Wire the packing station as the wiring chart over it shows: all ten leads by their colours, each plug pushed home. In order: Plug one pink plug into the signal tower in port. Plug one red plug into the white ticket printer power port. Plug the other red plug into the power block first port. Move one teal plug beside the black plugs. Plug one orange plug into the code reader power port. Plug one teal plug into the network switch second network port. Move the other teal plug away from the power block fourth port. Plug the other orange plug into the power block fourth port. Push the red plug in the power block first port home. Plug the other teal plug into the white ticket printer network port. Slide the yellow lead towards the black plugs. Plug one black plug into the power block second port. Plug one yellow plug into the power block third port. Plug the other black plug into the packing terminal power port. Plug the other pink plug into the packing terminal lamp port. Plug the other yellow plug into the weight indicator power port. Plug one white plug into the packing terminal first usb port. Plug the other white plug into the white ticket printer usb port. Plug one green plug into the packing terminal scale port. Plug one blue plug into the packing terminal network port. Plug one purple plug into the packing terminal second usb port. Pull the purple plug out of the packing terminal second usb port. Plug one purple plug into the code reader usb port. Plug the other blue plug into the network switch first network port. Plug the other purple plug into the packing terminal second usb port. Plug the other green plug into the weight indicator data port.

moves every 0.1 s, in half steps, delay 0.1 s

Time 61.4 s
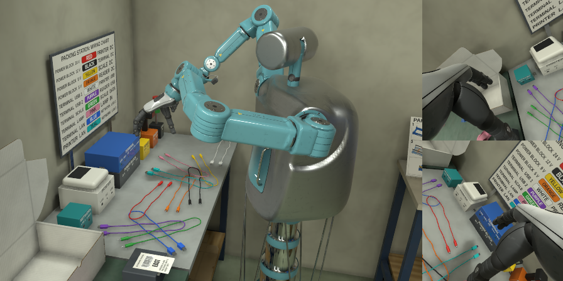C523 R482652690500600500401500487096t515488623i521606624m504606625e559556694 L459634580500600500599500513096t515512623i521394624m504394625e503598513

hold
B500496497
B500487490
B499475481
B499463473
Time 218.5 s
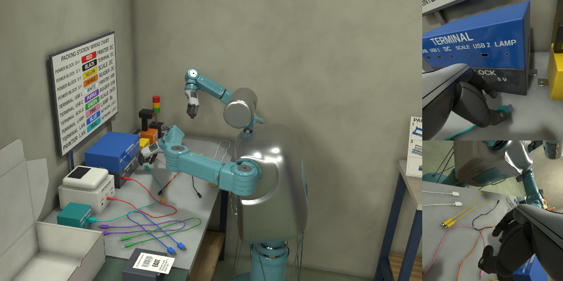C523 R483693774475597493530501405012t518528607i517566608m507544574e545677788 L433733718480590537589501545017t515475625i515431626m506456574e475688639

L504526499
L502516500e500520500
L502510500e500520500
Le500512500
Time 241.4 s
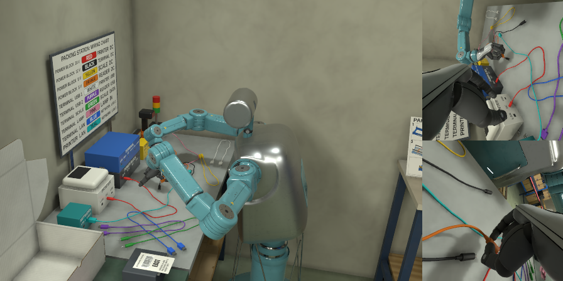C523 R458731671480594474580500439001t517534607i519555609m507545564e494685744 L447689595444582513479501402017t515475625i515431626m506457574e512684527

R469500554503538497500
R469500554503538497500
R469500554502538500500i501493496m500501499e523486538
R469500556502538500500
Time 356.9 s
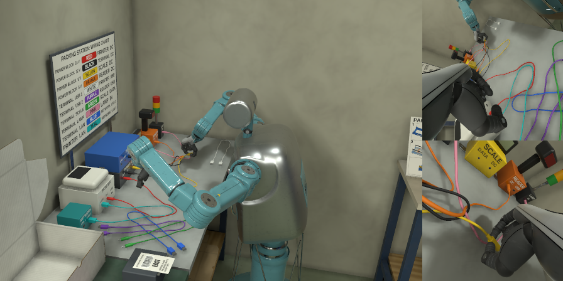C523 R485735748512598512429500571000t518534606i519556609m506544564e536672784 L445693595474596506478500402012t518472606i518434607m507457574e499679533

R488482503502484500500
R483472506502474498500
R479466507502466498500e530490508
R477462507502462498500e532490507
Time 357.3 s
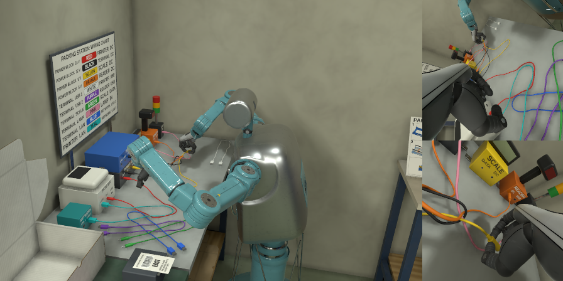C523 R483731749512598515420500561001t518534606i519556609m506545563e539672785 L445693595474596506478500402012t518472606i518434607m507457574e499679533

R475460508502460500500e535494509
R475460508502460500500
R475458508502460500500
R475458508502462500500
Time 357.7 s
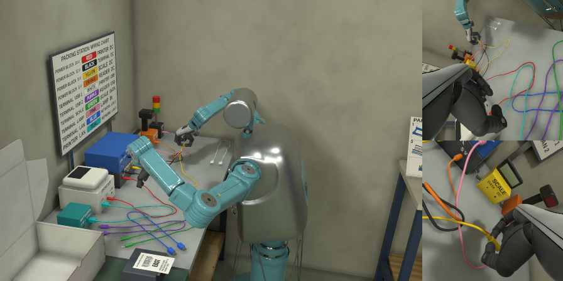C523 R477723750507598520406500535001t518534606i519556609m506545563e545670787 L445693596474596506478500402012t518472606i518434607m507457574e499679533

R473458508504462499500
R475460506504460499500
R475462506502460500500
R473462508502460502500
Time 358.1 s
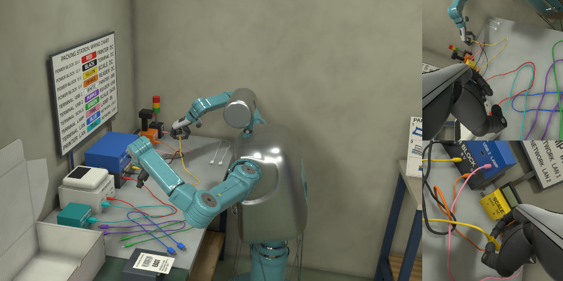C523 R471714752502597523400500507001t518534606i519556609m506545563e549670788 L445693595474596506478500402012t518472606i518434607m507457574e499679533

R469468509502460502500
R465478510502460502500
R461490511504460501500
R459502511504460501500e489496496
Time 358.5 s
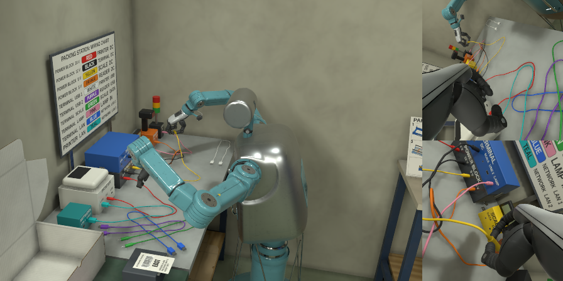C523 R464708754494597524402500478001t518534606i519556609m506545563e551671788 L445693595474596506478500402012t518472606i518434607m507457574e499679533

R461514511502460502500
R466522512502462502500
R470532511502462502500
R471536508502460502500
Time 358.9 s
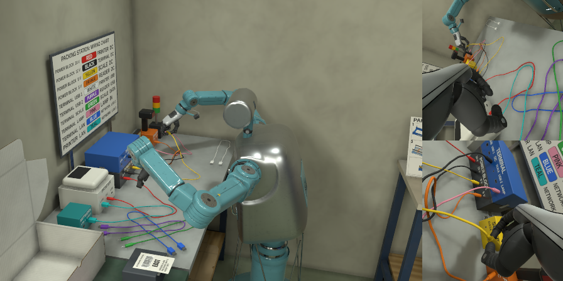C523 R456711756487596524413500451001t518534606i519556609m506545563e548671787 L445693595474596506478500402012t518472606i518434607m507457574e499679533

R473538508503460503500
R475540506503460503500
R475542508502460502500
R473540508502460502500
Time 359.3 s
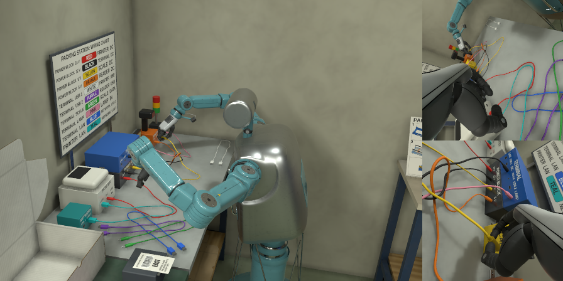C523 R450720757479596520431500428001t518534606i519556609m506545563e544675787 L445693596474596506478500402012t518472606i518434607m507457574e499679533

R473540508503460503500
R475538508503460503500
R475540508501462504500
R471542508501466504500
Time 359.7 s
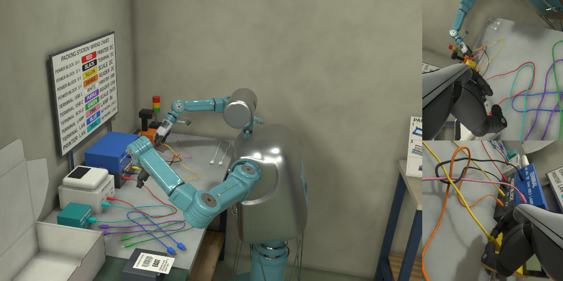C523 R444728759472595515454500411001t518534606i519556609m506545563e537680786 L445693596474596506478500402012t518472606i518434607m507457574e499679533

R473540508502474502500e459516482
R477532505502484502500e468510485
R484522503500492502500
hold
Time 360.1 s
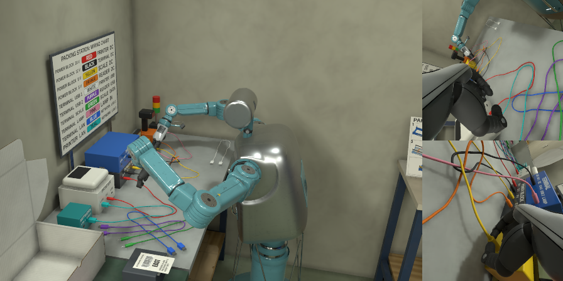C523 R439736760469594510469500405001t518534606i519556609m506545563e529684782 L445693595474596506478500402012t518472606i518434607m507457574e499679533

hold
hold
hold
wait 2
R494502499
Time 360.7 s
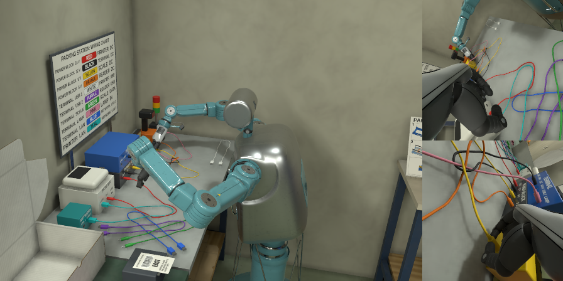C523 R439736760468594510470500405001t518534606i519556609m506545563e528684782 L445693595474596506478500402012t518472606i518434607m507457574e499679533

R487504499
R487504499
hold
R494500501
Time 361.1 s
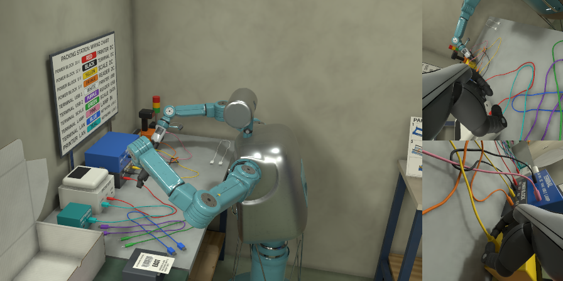C523 R436737760468594510470500405001t518534606i519556609m506545563e526685781 L445693595474596506478500402012t518472606i518434607m507457574e499679533

R492500502
R492500502500496502500
R495500503503494503500
hold
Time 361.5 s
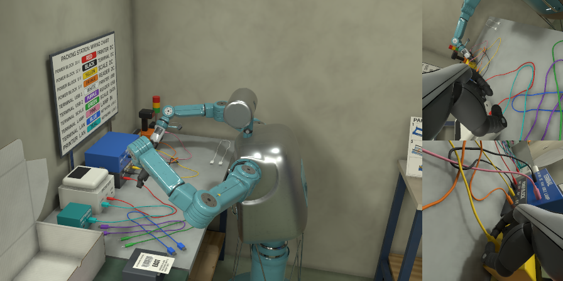C523 R436737760468594510471500404001t518534606i519556608m506545563e525685780 L445693595474596506478500402012t518472606i518434607m507457574e499679533

hold
hold
R495500503t501513493i502487492m500500501
R491498504498496500500t502520488i504481487
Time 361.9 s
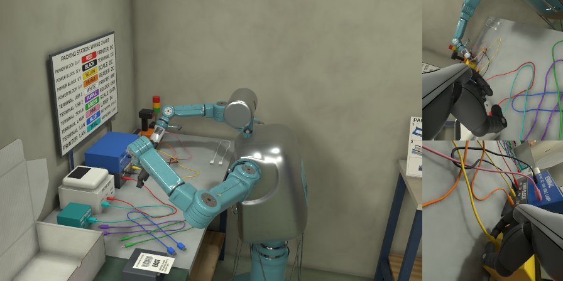C523 R435737760467594510473501404001t518534606i519556608m506545563e525685780 L445693595474596506478500402012t518472606i518434607m507457574e499679533

R489498505498494502500t502522486i504479485
R485498507500494502500t502521487m500500499
R485498507500494502500
R483498508500496502500t502520488
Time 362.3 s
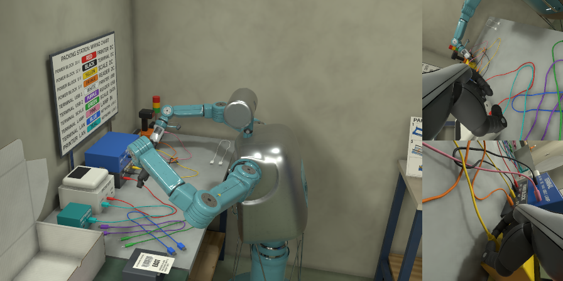C523 R434737761466594508476500403000t518536605i519556608m506545564e523686779 L445693595474596506478500402012t518472606i518434607m507457574e499679533

R481498508500496502500
R481498508500496500500
R483496508500496502500
hold
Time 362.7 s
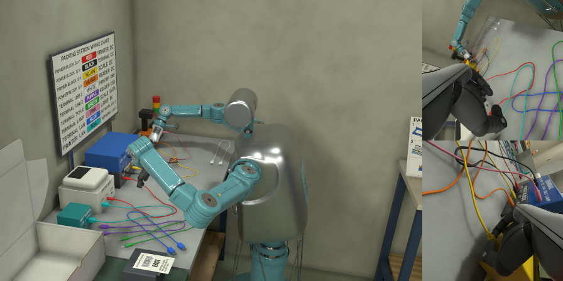C523 R433737761466594507481500402000t520536605i519556608m506545563e520687777 L446693595474596506478500402012t518472606i518434607m507457574e499679533

hold
hold
R489498505t500510495i502488493
R492500502t499500500i500499500
R498500500t500499500i500501500
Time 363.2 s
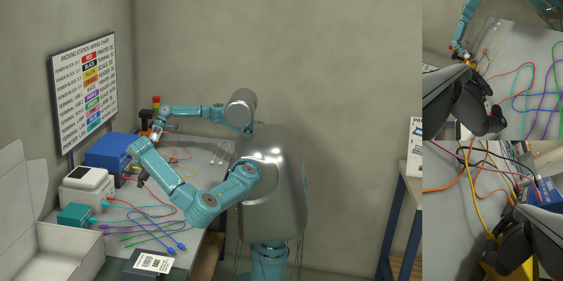C523 R433737761465593507482500402000t521536604i519556608m506545563e520687777 L446693595474596506478500402012t518472606i518434607m507457574e499679533

R502498502t500499500i500501500
R504490499t499498500i500501500
R506474499t500497500i500501499
R510454498t498491501i499509499m500499504e510474506
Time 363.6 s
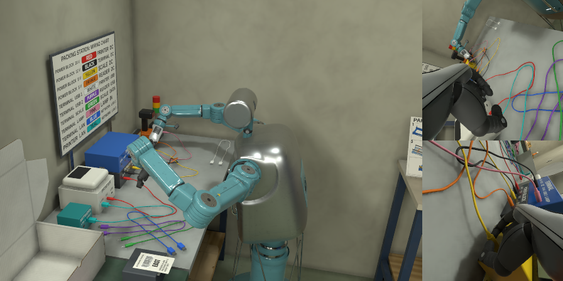C523 R433736761465593507481500402003t521534605i519559609m506545563e521687778 L445693595474596506479500402012t518472606i518434607m507457574e499679533

R514444497t497486501i498514499m500498507e514468507
R510462498t496483504i498517499m500499508
R504486499t496485510i497517507m500500506
Rt498489509i499510507m500501504
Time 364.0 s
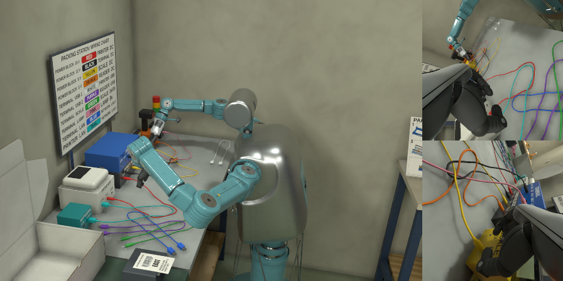C523 R435727761465593507481500402026t517518608i517575608m506543570e524681779 L445693595474596506478500402012t518472606i518434607m507457574e499679533

Rt499495505i499507507m500501503
Rt498498502m500500502
R500500500t499499500
hold
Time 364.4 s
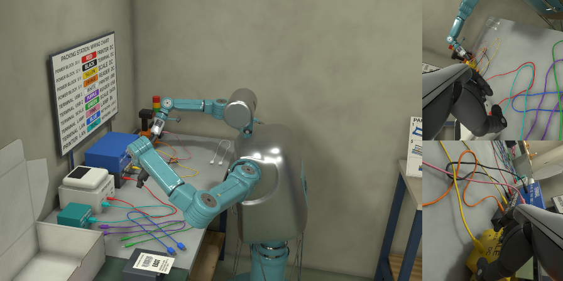C523 R435727761465593507481500402039t515510615i515584616m506544574e524682779 L445693595474596506478500402012t518472606i518434607m507457574e499679533

hold
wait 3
R508488498t501506492i500494492
R519474492500496498500t502512491i501489491
R531462483500488498500t502512493i502489493
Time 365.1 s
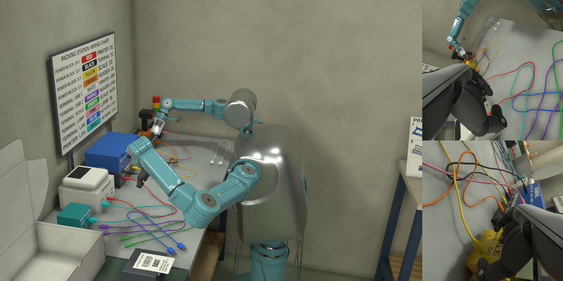C523 R436726760465593507481500402037t515511614i515583615m506543574e524681779 L445693595474596506478500402012t518472606i518434607m507457574e499679533

R541458474500480498500t501509497i501491497
R547462465500472498500t500505498i501496498m500500499
R548468459499464496500t500498500i500498500m500501500
R547472455499460496500t500499500i500499500m500500501
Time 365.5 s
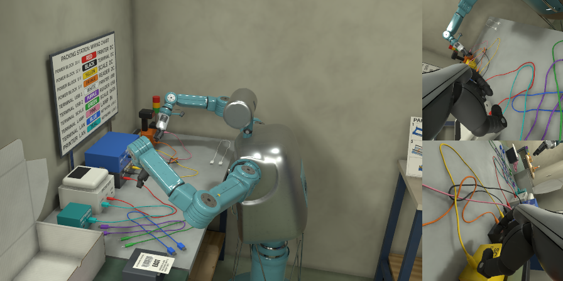C523 R444718755465594502495500400018t517524606i517570607m506543574e528679781 L445693596474596506478500402012t518472606i518434607m507457574e499679533

R547472455499460496500t500500501i500499501m500500501e502484498
R547472455501460496500t500502499i500497499m500499500
R547472455501460496500t501511497i502489496m500500497
R547474453501458496500t500502500i500498500m500500499
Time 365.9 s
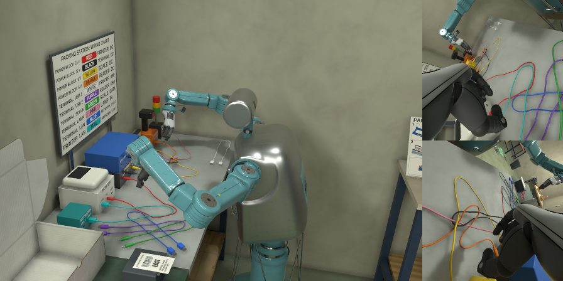C523 R455711744469595492527501404017t517524606i517568607m506543574e528675781 L445693595474596506478500402012t518472606i518434607m507457574e499679533

R547474455501460496500t500499501i499503502m500500501
R546474457501462496500
R542476460501464496500
R532482468499472496500i500501500e492484492
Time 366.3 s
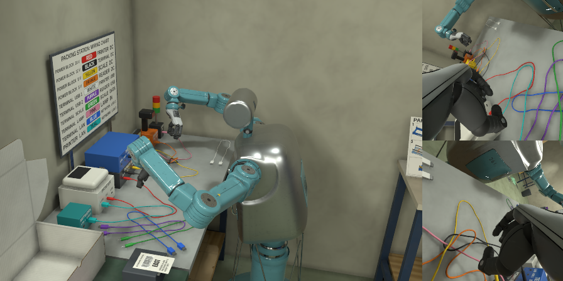C523 R464706735474595485551501414015t517526606i517568608m506543574e527674780 L445693595474596506478500402012t518472606i518434607m507457574e499679533

R520490479500482498500e497486495
R510494490e495496497
hold
hold
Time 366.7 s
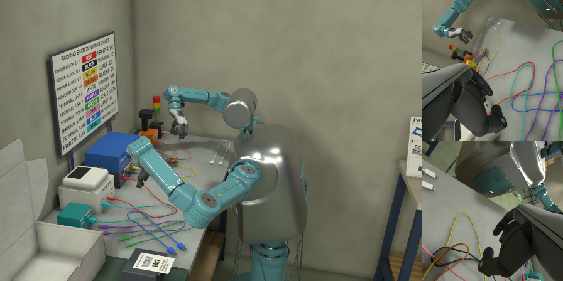C523 R469703730477596482563500422016t517525606i517569608m506543575e526672779 L445693595474596506478500402012t518472606i518434607m507457574e499679533

hold
Rt500499501i499501502
Rt501494509i498508511
Rt501482517i498522517
Rt500471516i499529513
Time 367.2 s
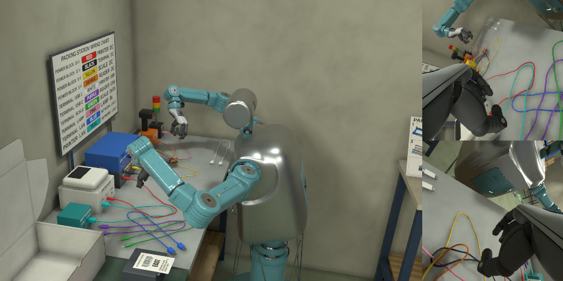C523 R469703730478596482563500422023t517521612i515575616m506543575e526672779 L445693595474596506478500402012t518472606i518434607m507457574e499679533

Rt501471508i501523505
Rt498481500i501513499
Rt498491498i501506499
Ri500503499
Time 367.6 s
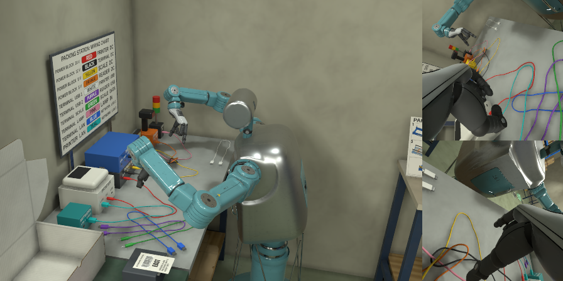C523 R469703730478596482563500422069t517489624i515603625m506543575e526672779 L445693595474596506478500402012t518472606i518434607m507457574e499679533

hold
R495500507498496500500t499507501i499493501
R485500518497492503500t499513502i499489502
R482502531494488508500t500516501i500489501
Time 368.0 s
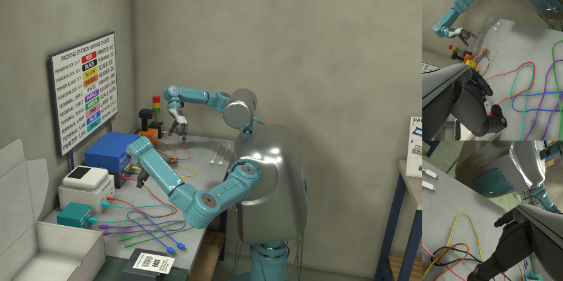C523 R469703731478595481564500423065t515492624i515601625m506543575e525672779 L445693595474596506478500402012t518472606i518434607m507457574e499679533

R491502543489482513500t500512500i500489500
R519504547485476516500t500510500i500489500
R552510542481472517500t500511500i500489500
R579520532481470517500t500513500i500488500e575526541
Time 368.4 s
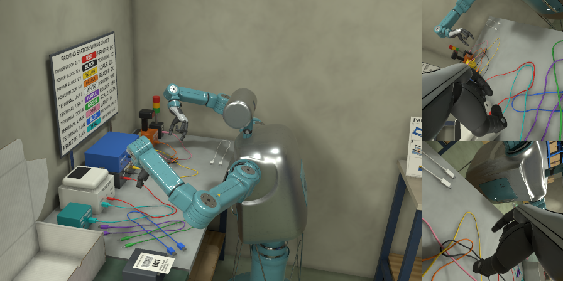C523 R470704739472591468575499434042t515508625i515586625m506543575e527675780 L445693595474596506478500402012t518472606i518434607m507457574e499679533

R591534521481470515500t500510500i500489500e589526540
R593548514478470513500t500509500i500488500
R590560509478470511500t500508500i500495500
R590564507478470511500t500502500i500495500
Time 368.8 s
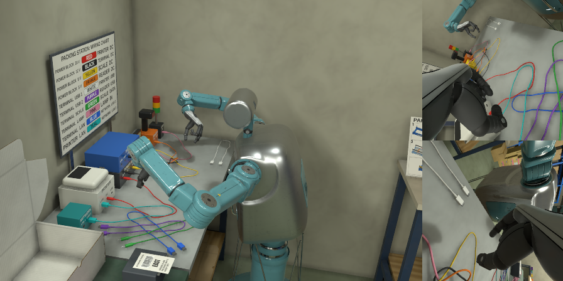C523 R488712743471581449587500451022t515521625i515572626m506543575e544682788 L445693595474596506478500402012t518472606i518434607m507457574e499679533

R590564507477470509500i500499500
R585562506477472507500t501507498i501490498m500500499
R575562506479474505500t500503500i500499500
R558556503484480503500t501507499i501493499
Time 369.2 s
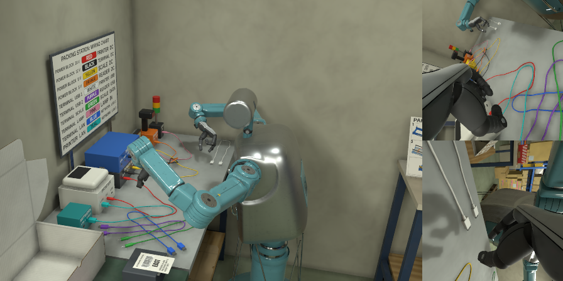C523 R507725743479569431595500470014t516525624i516566625m506543574e560688791 L445693595474596506478500402012t518472606i518434607m507457574e499679533

R537542502490488502500t499498501i499503501
R518526500496494501500m500500501
hold
Rt500499500
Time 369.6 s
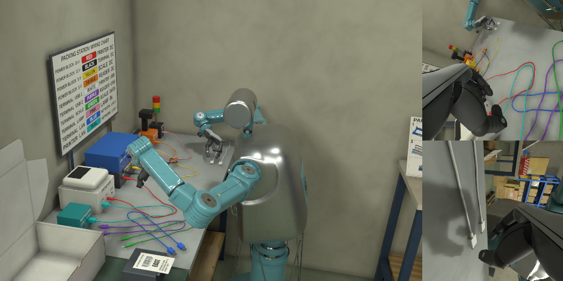C523 R514732743483564425598500478015t515525625i515568626m506543574e565690791 L445693595474596506478500402012t518472606i518434607m507457574e499679533

Ri500501500
hold
R500510502
R498528502
R498534502
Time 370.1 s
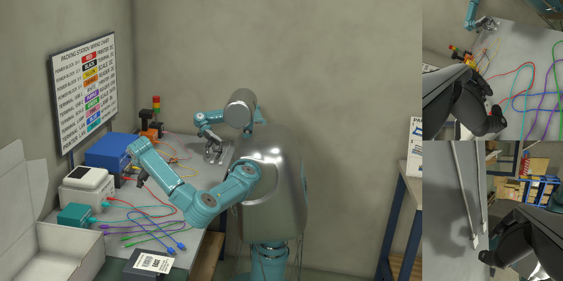C523 R514734743483565425598500478016t515525625i515569626m506543575e565690791 L445693595474596506478500402012t518472606i518434607m507457574e499679533

R500530502
R502520500
R500512500
hold
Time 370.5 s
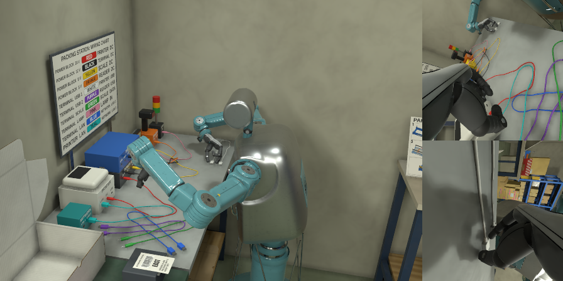C523 R514739744483564425598500478016t515525624i515569626m506543575e564691791 L445693595474596506478500402012t518472606i518434607m507457574e499679533

hold
Rt501503500i500496500
Rt501505500i501494500
Ri501493500
Rt501505500i501492500
Rt501505500i501492499
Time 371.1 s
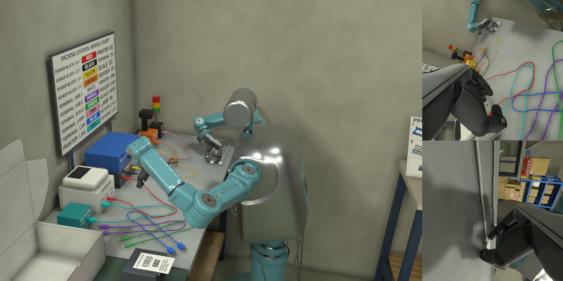C523 R514739744483564425598500478011t515529625i515566626m506543575e564691791 L445693595474596506478500402012t518472606i518434607m507457574e499679533

Rt500505500i501491499
Rt500505500i501492499
Rt501503499i501494499m500500499
Rt501508497i502490496m500500498
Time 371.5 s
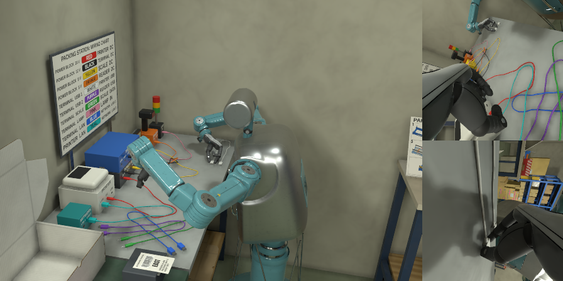C523 R514739744484564425598500478005t515532625i515561627m506543575e564691791 L445693595474596506478500402012t518472606i518434607m507457574e499679533

Rt502513495i503485494m500500497
Rm500500497
R500496500t501513496m500500497
R498486500m500500497
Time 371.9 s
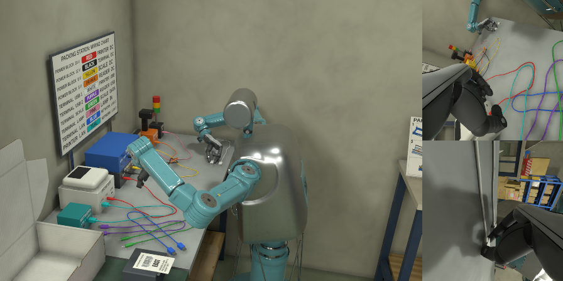C523 R514739744484564425598500478003t515533624i516560626m506543572e564691791 L445693595474596506478500402012t518472606i518434607m507457574e499679533

R500470500t501511497i501488496m500500497
R500460500t501507499i501492498m500500497
R500472500t501506499i501493498m500500497
Rm500500497
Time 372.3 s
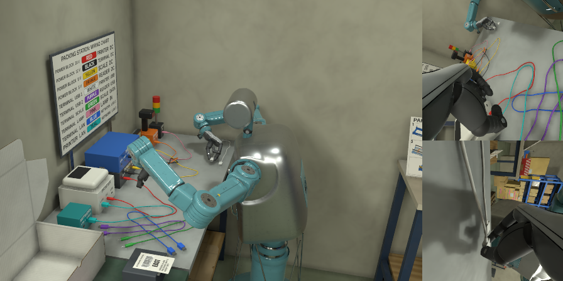C523 R514734744483565426598500478004t515532624i516560626m507544568e565690791 L445693595474596506478500402012t518472606i518434607m507457574e499679533

Rt501507498m500501498
hold
R502498498498500500500
R500488490498504500500
R495472479500512500500
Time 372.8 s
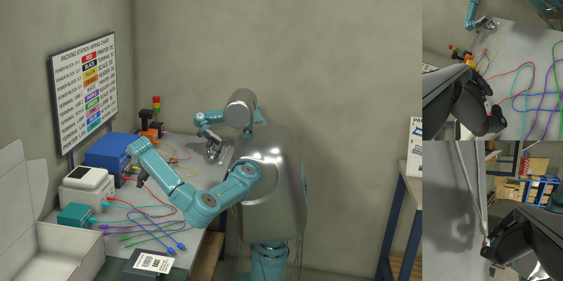C523 R514732743483564425597500478005t515532625i516560626m507544565e566690791 L445693596474596506478500402012t518472606i518434607m507457574e499679533

R491452461500522500500
R490434445500530500500
R490422435500536498500t502508498i501492498
R489418431498538498500t502510497i501491497m500500499
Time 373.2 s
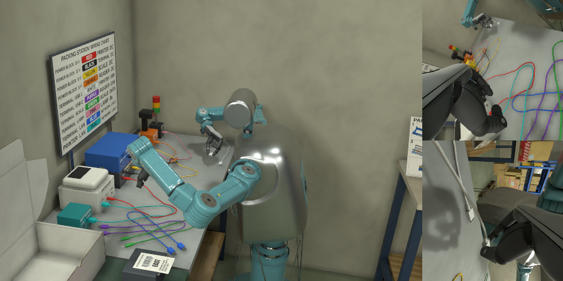C523 R512723736472564429593500464005t515532625i516560626m507544565e569689791 L445693596474596506478500402012t518472606i518434607m507457574e499679533

R480422431498540498500t501511497i501489497m500500498
R470432431498540500500t501512496i502488496
R452452431498538500500t501513496i502487496
R434472433498538498500t501514496i502486495
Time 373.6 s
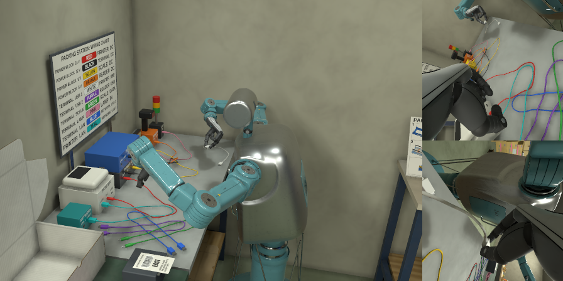C523 R507707722454565439579500439004t515532624i516559626m507545564e571687791 L445693595474596506478500402012t518472606i518434607m507457574e499679533

R420488434498540498500
R413496433498540500500m500501499
R409500434498540502500
R409500434498540500500
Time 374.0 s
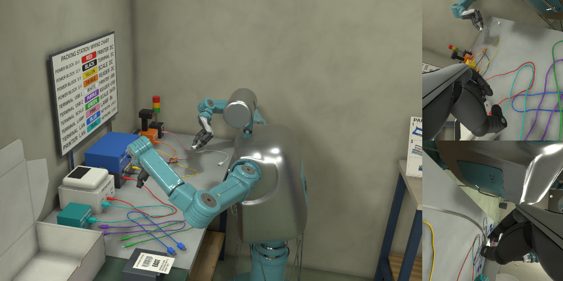C523 R491704708440565454559498420004t515533624i516559626m507545563e557686791 L445693596474596506478500402012t518472606i518434607m507457574e499679533

R409498432498540500500
R407498433498540502500
R406500439498540502500
R404502448498540500500
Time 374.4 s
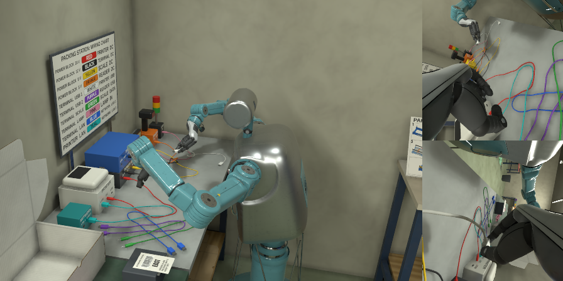C523 R471704695429565473534498406005t515533624i516559626m507546563e537682786 L445693596474596506478500402012t518472606i518434607m507457574e499679533

R399506459498540500500
R393510469498540502500
R390512477500540502500
R391514481500540502500e428498436
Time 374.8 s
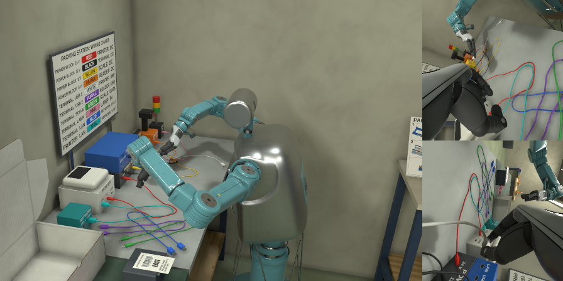C523 R450705687425565493507497400005t515532624i516559626m507546563e519677776 L445693595474596506479500402012t518472606i518434607m507457574e499679533

R396520484500536502500e437506438
R407524488500530502500e446512442
R433524494500522502500
R457522499500512502500
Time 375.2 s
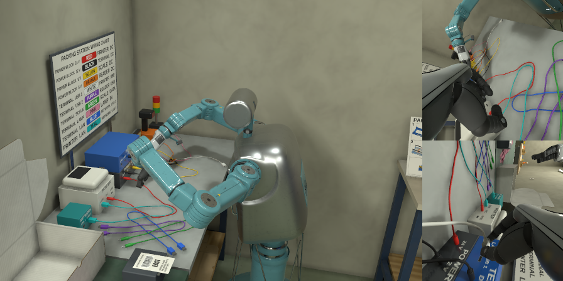C523 R429708684425565512482497402005t515532624i516559626m507546563e506678763 L445693595474596506479500402012t518472606i518434607m507457574e499679533

R478514501
Rt501510497i501491497
Rt501506498i501494498
Rt501507498m500499501
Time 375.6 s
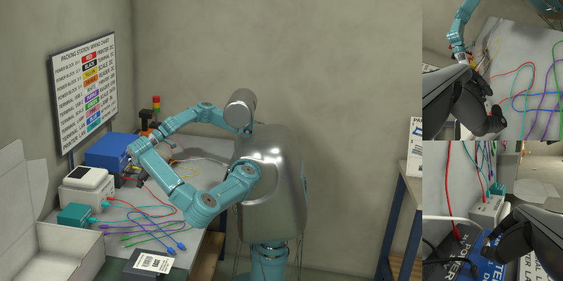C523 R423711684426565516476497403005t515532624i516559626m507546563e503680760 L445693596474596506478500402012t518472606i518434607m507457574e499679533

Rm500499502
hold
hold
hold
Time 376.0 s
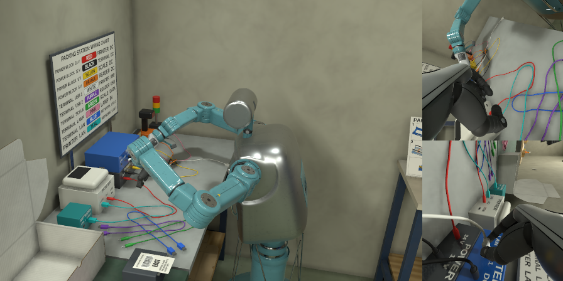C523 R423711684426565516477497403005t515532624i516560626m507545564e503680760 L445693595474596506478500402012t518472606i518434607m507457574e499679533

hold
hold
hold
hold
